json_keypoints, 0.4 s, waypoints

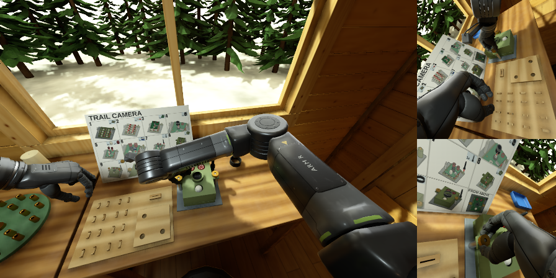R 442 23 83, 0 0 -100, 82 -57 0, 17, tips 11 30 123, 25 61 125, 6 63 125, -10 43 56, -22 42 51. L 379 290 172, 0 1 -100, -51 86 0, 13, tips 15 -33 125, 24 -61 126, 7 -61 126, -10 -41 66, -22 -39 59. Base. Camera 96 -16 564, 74 -17 -65, -22 -98 1
{"right": {"points": [442.2, 22.3, 202.5, 426.8, 33.1, 82.5, 457.4, 12.0, 82.5], "thumb": [10.9, 30.0, 123.5], "index": [24.8, 61.0, 125.0], "middle": [5.7, 63.2, 125.2], "ring": [-10.4, 42.8, 55.7], "little": [-22.1, 41.7, 50.8]}, "left": {"points": [379.0, 289.5, 291.7, 370.6, 304.3, 171.7, 387.2, 275.9, 171.6], "thumb": [15.0, -32.9, 124.7], "index": [24.2, -60.8, 125.7], "middle": [6.6, -60.7, 125.7], "ring": [-10.0, -40.5, 66.1], "little": [-21.7, -39.4, 59.2]}, "base": [0.0, 0.0, 0.000]}

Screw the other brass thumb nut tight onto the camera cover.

{"right": {"points": [442.3, 21.4, 202.6, 433.8, 29.1, 82.6, 450.6, 14.2, 82.6], "thumb": [24.0, 58.9, 112.5], "index": [21.2, 47.2, 120.0], "middle": [5.4, 48.9, 119.0], "ring": [-9.8, 42.3, 55.8], "little": [-21.5, 41.3, 51.2]}, "left": {"points": [378.8, 288.8, 291.8, 371.0, 303.7, 171.9, 387.3, 275.9, 171.7], "thumb": [15.1, -33.0, 124.7], "ring": [-10.1, -40.6, 65.6], "little": [-21.5, -39.4, 59.2]}, "base": [-0.3, 0.2, 0.000]}
